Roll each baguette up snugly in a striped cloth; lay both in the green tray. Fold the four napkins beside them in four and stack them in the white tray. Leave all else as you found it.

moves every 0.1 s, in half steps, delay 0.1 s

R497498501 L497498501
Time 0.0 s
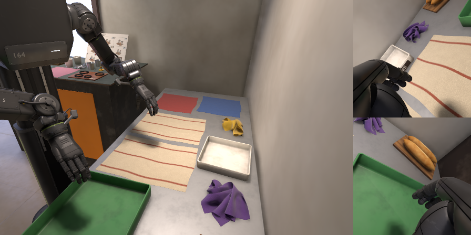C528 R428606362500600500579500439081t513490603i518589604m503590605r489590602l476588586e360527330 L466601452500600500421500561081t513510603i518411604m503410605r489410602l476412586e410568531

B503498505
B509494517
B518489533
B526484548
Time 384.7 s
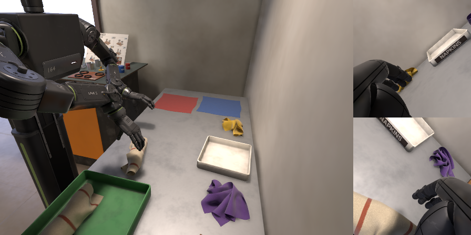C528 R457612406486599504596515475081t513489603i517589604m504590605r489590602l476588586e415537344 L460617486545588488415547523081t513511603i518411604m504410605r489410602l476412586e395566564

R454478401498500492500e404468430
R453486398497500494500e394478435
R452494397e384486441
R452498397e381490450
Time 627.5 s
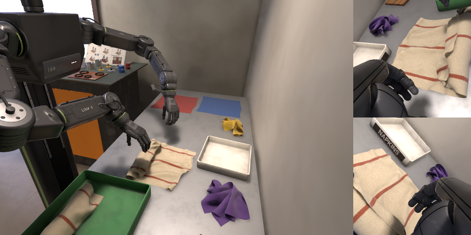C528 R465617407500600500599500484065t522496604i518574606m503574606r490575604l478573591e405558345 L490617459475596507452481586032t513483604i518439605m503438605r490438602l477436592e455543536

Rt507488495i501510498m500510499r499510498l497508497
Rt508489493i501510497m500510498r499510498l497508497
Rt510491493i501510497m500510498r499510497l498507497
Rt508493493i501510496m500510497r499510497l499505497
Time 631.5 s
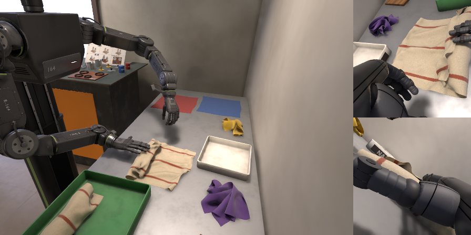C528 R459645425556582485579442479081t601499535i522619584m504628586r486620584l468602574e374596379 L490617459475596507452481586032t513483604i518439605m503438605r490438602l477436592e455543536

Rl499502497
R497502498t501502496l499502497
R497506498t500501497l499502497
R498510499
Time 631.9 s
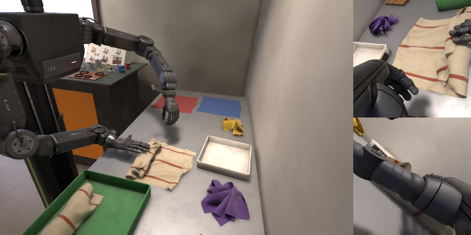C528 R459645425556582485579442479081t602501529i522619584m504628586r486620584l468603572e374596379 L490617459475596507452481586032t513483604i518439605m503438605r490438602l477436592e455543536

R498514499
R498512499l499502497
R498510499
Ri500499500
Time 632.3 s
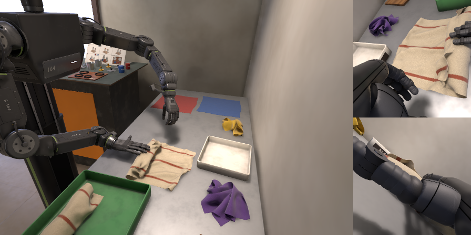C528 R459646425556582485579442479081t602501526i522620583m504628586r486621583l467604571e374596379 L490617459475596507452481586032t513483604i518439605m503438605r490438602l477436592e455543536

Ri500499501 L498498499
R498504499i500498502
hold
hold
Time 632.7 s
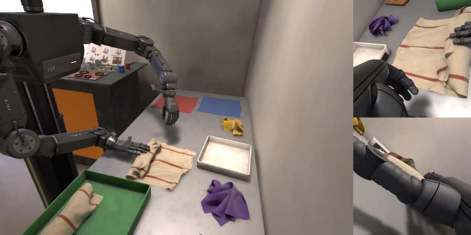C528 R459647425556581485579442479081t602501526i522621581m504629586r486622581l467604570e374596380 L490617459475596507452481586032t513483604i518439605m503438605r490438602l477436592e456543536

hold
R504502498
R510504494
R517504494501500503500
R523502493502500504500
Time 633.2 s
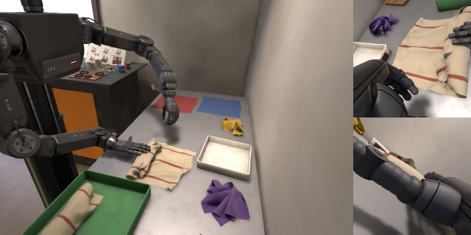C528 R460647425556581485579442479081t602501526i522621580m504629585r486622581l467605570e375596380 L490617459475597507452481586032t513483604i518439605m503438605r490438602l477436592e456543536

R523502493501500505500
R526502492
R526502492503500506500
R526502492503500506500
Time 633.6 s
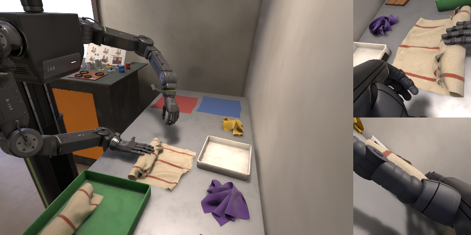C528 R464647424555582485579443479081t602501526i522622580m504629586r485622581l467606568e377596380 L490617459475597507452481586032t513483604i518439605m503438605r490438602l477436592e456543536

R524500491502500508500i500497504
R523500493502500508500
R520500493502500508500
R518502492503500506500i500495505
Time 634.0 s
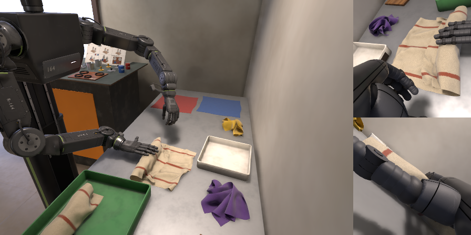C528 R468646423553584485581445479081t602501526i522622580m504629586r485621582l467606568e379595380 L490617459475597507452481586032t513483604i518439605m503438605r490438602l477436592e456543536

R513504494503500506500i500496504
Ri500497503
hold
hold
